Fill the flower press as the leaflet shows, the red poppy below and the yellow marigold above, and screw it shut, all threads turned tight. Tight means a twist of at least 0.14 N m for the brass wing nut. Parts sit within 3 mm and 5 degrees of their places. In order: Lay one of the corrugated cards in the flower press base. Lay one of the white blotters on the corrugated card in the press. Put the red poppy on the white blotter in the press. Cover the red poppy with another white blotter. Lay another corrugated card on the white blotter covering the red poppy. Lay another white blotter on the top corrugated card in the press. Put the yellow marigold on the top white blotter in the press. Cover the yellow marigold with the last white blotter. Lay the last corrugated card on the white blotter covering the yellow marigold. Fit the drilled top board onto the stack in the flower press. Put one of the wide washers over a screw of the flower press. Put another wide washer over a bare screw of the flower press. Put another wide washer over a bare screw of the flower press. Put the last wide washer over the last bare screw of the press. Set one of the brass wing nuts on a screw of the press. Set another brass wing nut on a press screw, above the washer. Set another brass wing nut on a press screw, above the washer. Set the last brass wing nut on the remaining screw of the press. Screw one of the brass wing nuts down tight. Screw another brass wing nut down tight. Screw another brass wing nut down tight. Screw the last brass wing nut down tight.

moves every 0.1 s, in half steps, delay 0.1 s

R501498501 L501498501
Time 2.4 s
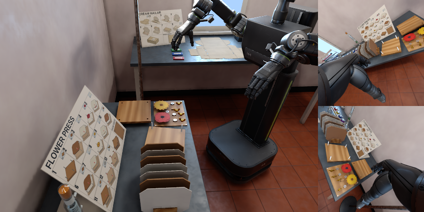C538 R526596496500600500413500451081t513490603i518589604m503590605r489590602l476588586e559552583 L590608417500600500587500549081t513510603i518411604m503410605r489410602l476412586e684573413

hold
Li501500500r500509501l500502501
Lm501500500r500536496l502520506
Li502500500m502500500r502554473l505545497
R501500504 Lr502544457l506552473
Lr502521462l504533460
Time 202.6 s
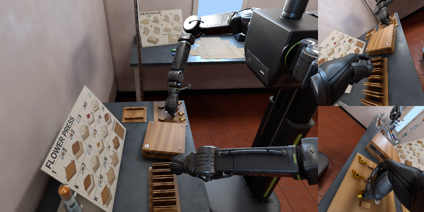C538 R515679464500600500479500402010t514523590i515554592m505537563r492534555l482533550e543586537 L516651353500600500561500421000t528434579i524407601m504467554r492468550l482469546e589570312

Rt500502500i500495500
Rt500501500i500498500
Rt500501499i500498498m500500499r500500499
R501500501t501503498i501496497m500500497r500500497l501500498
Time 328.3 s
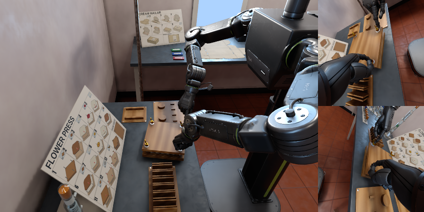C538 R531662442506599509447511416000t528566580i524592602m505534554r492531549l482531546e545599531 L524659383518596477559471425000t528434579i524408602m504467554r492468550l482469546e566572323

R500512500
hold
R500502500
hold
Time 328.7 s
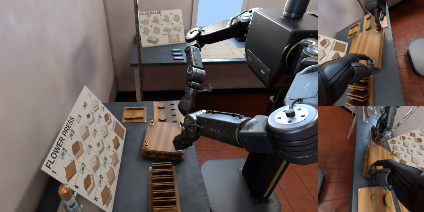C538 R531664442506599509447511416000t528566580i524592602m505534554r492531549l482531546e545600531 L524659383518596477559471425000t528434579i524408602m504467554r492468550l482469546e566572323

Li499502502
hold
hold
R496498496 Li500501500
R494496490 Li500502501
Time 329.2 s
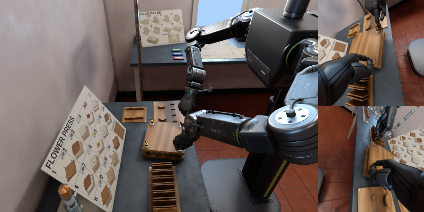C538 R531664442506599509447511416000t528566580i524592602m505534554r492531549l482531546e545600531 L524659383518596477559471425000t528434579i524408603m504467554r492468550l482469546e566572323

R491496487 Li500501500
R488496487
R487500488
R485500489 Li500499499
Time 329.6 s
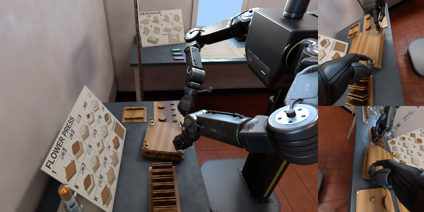C538 R530663440506599509447511416000t528566580i524589603m505534554r492531549l482531546e544600530 L524659383518596477559471425000t528434579i524408602m504467554r492468550l482469546e566572323

R484502490 Li500500499
R481502493
R480504496i500504499 Li500502500
R480504502
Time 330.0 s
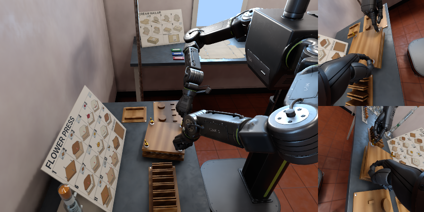C538 R528663439506599509447511416000t528566580i525589603m505534554r492531549l482531546e543600528 L524659383518596477559471425000t528434579i524407601m504467554r492468550l482469546e566572323

R483504505i499505499
R483502507i498505498 Li500503502
R484502509
R485500513i498503499 Li500504502
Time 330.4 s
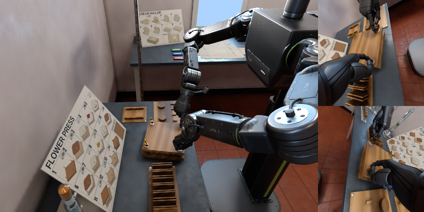C538 R525663440506599509447511416000t528566580i525594601m505534554r492531549l482531546e543599528 L524659383518596477559471425000t528434579i524408601m504467554r492468550l482469546e566572323

R489500515i497501500 Li500503502
R490500516
R493502517i496500500
R493502517i495498501 Li499503502
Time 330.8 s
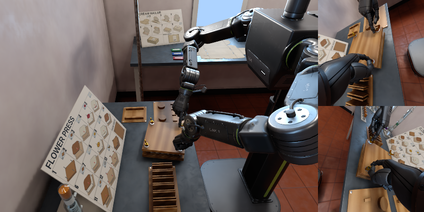C538 R524663441506599509448511415000t528566580i528598600m505534554r492531549l482531546e543598529 L524659383518596477559471425000t528434579i524407602m504467554r492468550l482469546e566572323

hold
Ri494495503 Li499503501
R495500510i493493504 Li499502501
Ri492492504
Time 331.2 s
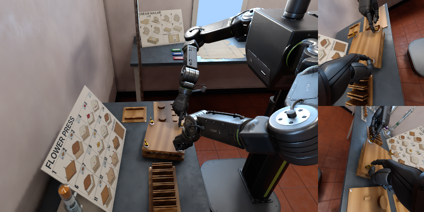C538 R524664442506599509448511415000t528566580i529600598m505534554r492531549l482531546e543598530 L524659383518596477559471425000t528434579i524407602m504467554r492468550l482469546e566572323

hold
Ri492491504
Ri491489505 Li499504501
Ri491487505
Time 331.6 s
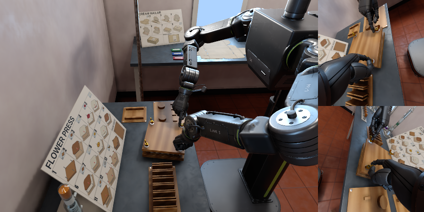C538 R524663442506599509448511415000t528566580i529600598m505534554r492531549l482531546e543598530 L524659383518596478559471424000t528434579i524406602m504467554r492468550l482469546e566572323

Ri490486506
Ri490485506 Li499503501
Ri490484506 Li499504501
Ri489484505 Li499505501
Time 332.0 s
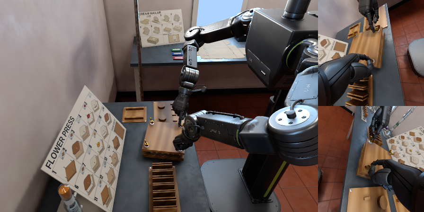C538 R524663442506599509449511415000t528566580i527598599m505534554r492531549l482531546e543598530 L524659383518596478559471424000t528434579i525407602m504467554r492468550l482469546e566572323

Ri489483505
hold
R495504512i490483505 Li499504502
hold
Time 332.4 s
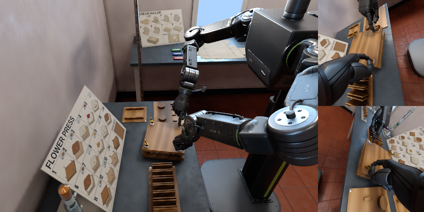C538 R524663442506599509449511415000t528566580i525596600m505534554r492531549l482531546e543598530 L524659383518596477559471424000t528434579i525407601m504467554r492468550l482469546e566572323

Ri490483505 Li498504502
Ri490482505
Li498506502
R495502515500504500500i490481505
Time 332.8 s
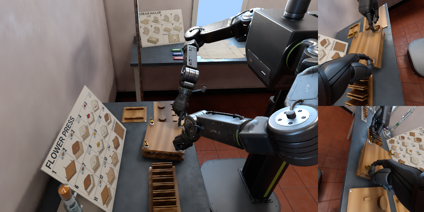C538 R524663442505599509449511415000t528566580i525596600m505534554r492531549l482531546e543598530 L524659383518596477559471424000t528434579i525406601m504467554r492468550l482469546e566572323

Li498506503
Ri490480505 Li498505503
hold
Ri491479505 Li498507503
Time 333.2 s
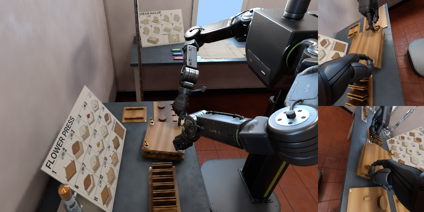C538 R524663442505599509449510415000t528566580i524596600m505534554r492531549l482531546e544598531 L524659383518596478559471424000t528434579i524407602m504467554r492468550l482469546e566572323

R495504512
Ri492479505 Li498507502
Ri492478505 Li498506502
Li498506502
R497502508i492478506 Li498507502
R498502504
R499502496i492477506
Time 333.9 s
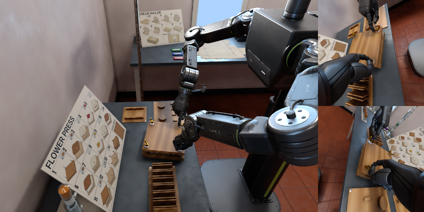C538 R524663442505599509449510415000t528566580i524595601m505534554r492531549l482531546e544598530 L524659383518596478559471424000t528434579i524407601m504467554r492468550l482469546e566572323

R499502490i492476505 Li498507503
R501498486 Li498508503
R502490487
R503478495504502496500i495484502 L504516496i498507503
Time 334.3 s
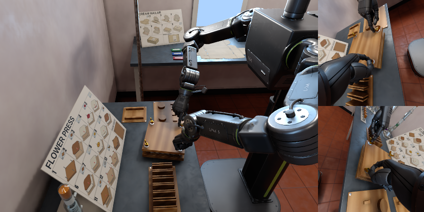C538 R524663439505599509448510415000t528566580i519586604m505534554r492531549l482531546e543599528 L523659383518596477559471424000t528434579i524408602m504467554r492468550l482469546e566572323

R504466502509502495500i497485502e482474492 L504512499
R508460509519502488500 L503504500
R510460515528502483500i499488502 L504494502i498505502
R512470516531502481500 L505486503495500497500
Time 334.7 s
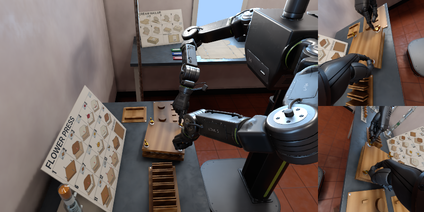C538 R525658439509599514448517416000t528566580i517576606m505534554r492531549l482531546e540596527 L523658383519595476559470425000t528434579i524408603m504467554r492468550l482469546e565572323

R512478513528500483500i504511498 L507482502500500500500i498504501
R511486506519500488500i506516497 L516484500512500511500i499504501
Ri506514497 L526494499522500518500i501498499
Ri504509498 L528504499527500521500i502495498
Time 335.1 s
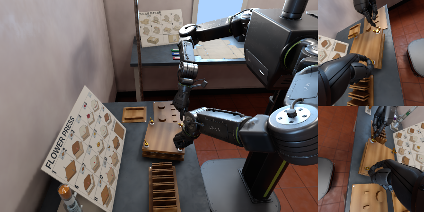C538 R526655442518594528450533420000t528566580i521585604m505534554r492531549l482531546e536592523 L524656384517596478559472424000t528434579i522414604m504467554r492468550l482469546e567571323

Ri502506498 L526508499526500520500
L517506501518500514500
hold
hold
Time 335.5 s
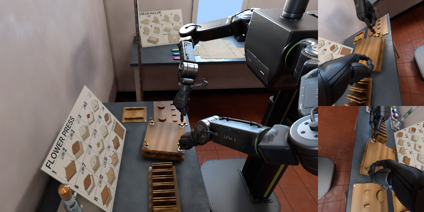C538 R526655442518594529450534420000t528566580i524592602m505534554r492531549l482531546e536591522 L528657384508599491561488422000t528434579i524408602m504467554r492468550l482469546e576574317

L503500500501500501500
hold
L503500500i500499500
hold
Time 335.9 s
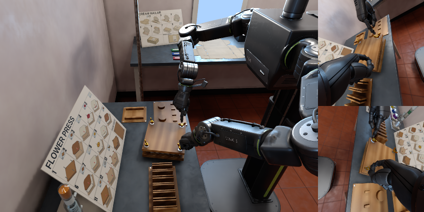C538 R526655442518594529450534420000t528566580i524592602m505534554r492531549l482531546e536591522 L528658384507599492561489422000t528434579i524408602m504467554r492468550l482469546e577574317

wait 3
R503500503
hold
hold
R504500502
R504500502 L501500501
R505502503 L501502501
R504506504 L501506501
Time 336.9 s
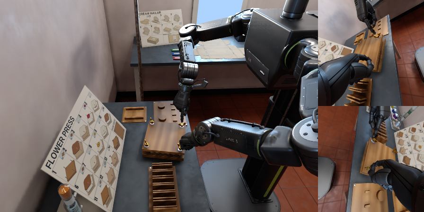C538 R527655442518594529450534420000t528566580i524592602m505534554r492531549l482531546e536591522 L528658384507599492561489422000t528434579i524407602m504467554r492468550l482469546e577574317

R504514504 L503514503
R503522503 L503522503
R503530503 L503524503
R504532504 L501522501
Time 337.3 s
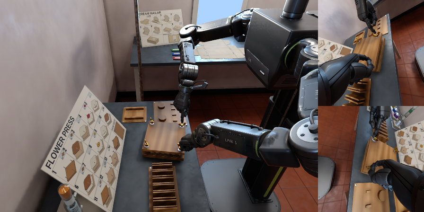C538 R527657442518594529450534420000t528566580i524592602m505534554r492531549l482531546e536592522 L528660384507599492561489422000t528434579i524407602m504467554r492468550l482469546e576575317

R505530506 L501514501
R505528509
R506528510
R505526512
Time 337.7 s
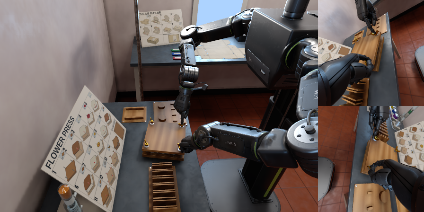C538 R527659442517595526450531419000t528566580i523592602m505534554r492531549l482531546e537594523 L528662384507599492561489422000t528434579i524407602m504467554r492468550l482469546e575576318

hold
hold
Ri501498501
hold
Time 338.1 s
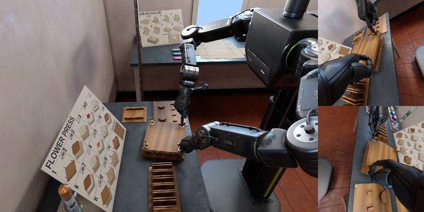C538 R527660443516596524449529419000t528566580i524594601m505534554r492531549l482531546e538595525 L528663384507599492561489422000t528434579i524407602m504467554r492468550l482469546e575577318

hold
hold
Ri501497501
hold
hold
Ri500497502
Ri500496502
L497500500
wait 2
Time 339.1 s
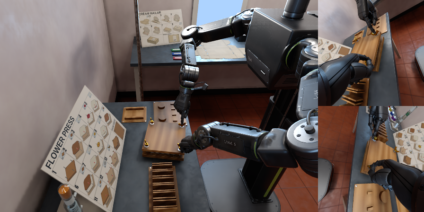C538 R527660443516596524449528419000t528566580i524593602m505534554r492531549l482531546e539595525 L528662384507599492561489422000t528434579i524407602m504467554r492468550l482469546e575576318

hold
hold
Ri500496502 L496500493
L494498487
Ri500495502 L490498482e499486499
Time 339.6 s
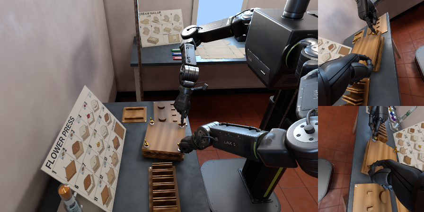C538 R527660443516596524449528419000t528566580i524593602m505534554r492531549l482531546e539595525 L528662383507599492561489421000t528434579i524407602m504467554r492468550l482469546e575576318

Ri500497501 L490500482
L490500482i500499499
L487500485i499499499
Ri500496501 L485500486
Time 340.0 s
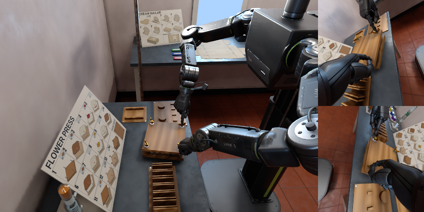C538 R527660443516596524449528419000t528566580i524594602m505534554r492531549l482531546e539595525 L526662381507599492561489421000t528434579i527406601m504467554r492468550l482469546e575575318

L481500488i497501500
Ri500494501 L479500492
Ri500494502 L478500496i496501501
L479500500i493501501
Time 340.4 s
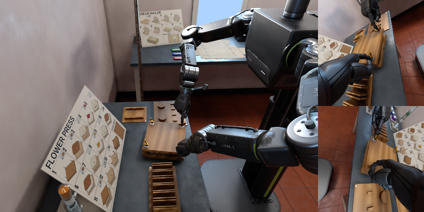C538 R527660443516596524449529419000t528566580i524594601m505534554r492531549l482531546e538595525 L524662379507599492560489421000t528434579i529408601m504467554r492468550l482469546e574574318

Ri501494502 L479502503
Ri501494502 L480500507i495498499
R504522507i501494502 L484500512i497496499
L486500515
